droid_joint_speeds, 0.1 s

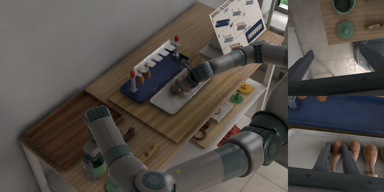R joints 55 30 -73 113 -156 90 75, 659 -107 37, 62 -2 -79, -2 -100 0, 29. L joints -24 110 21 109 106 -80 26, 479 523 242, 0 0 -100, 0 -100 0, 128. Torso joints 755. Base. Camera -166 1007 1415, 47 -51 -72, -75 -66 -3

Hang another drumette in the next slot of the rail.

[0.07, 0.03, -0.01, 0.07, -0.04, 0.01, -0.07, 0.79, 0.00, 0.00, 0.00, 0.00, 0.00, 0.00, 0.00, 0.00, 0.000, 0.000, 0.000, 0.00]
